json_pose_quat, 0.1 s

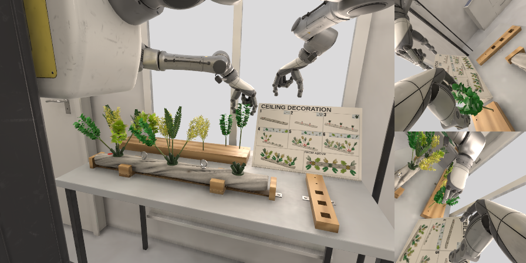R 743 -391 285, 25 -7 -97, 28 96 1, 51, tips 11 5 134, 16 96 135, 7 47 80, -11 43 71. L 703 -226 206, 26 9 -96, -19 98 4, 38, tips 12 -13 134, 17 -86 135, 7 -48 70, -11 -45 62. Base. Camera -272 -426 397, 88 38 -27, 39 -92 0
{"right": {"position": [0.743, -0.391, 0.285], "rotation": [0.130, 0.141, 0.981, -0.015], "gripper": 0.051, "thumb": [0.011, 0.005, 0.134], "index": [0.016, 0.096, 0.135], "middle": [0.007, 0.047, 0.080], "ring": [-0.011, 0.043, 0.071]}, "left": {"position": [0.703, -0.226, 0.206], "rotation": [0.135, -0.094, 0.986, 0.032], "gripper": 0.038, "thumb": [0.012, -0.013, 0.134], "index": [0.017, -0.086, 0.135], "middle": [0.007, -0.048, 0.070], "ring": [-0.011, -0.045, 0.062]}, "base": [0.000, 0.000, 0.000]}

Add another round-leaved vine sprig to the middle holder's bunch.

{"right": {"gripper": 0.050, "thumb": [0.012, 0.005, 0.134], "ring": [-0.011, 0.043, 0.070]}, "left": {"position": [0.669, -0.231, 0.245], "rotation": [0.142, -0.021, 0.988, 0.053], "gripper": 0.023, "thumb": [0.011, -0.020, 0.133], "index": [0.017, -0.079, 0.135], "middle": [0.007, -0.049, 0.068], "ring": [-0.011, -0.045, 0.061]}}
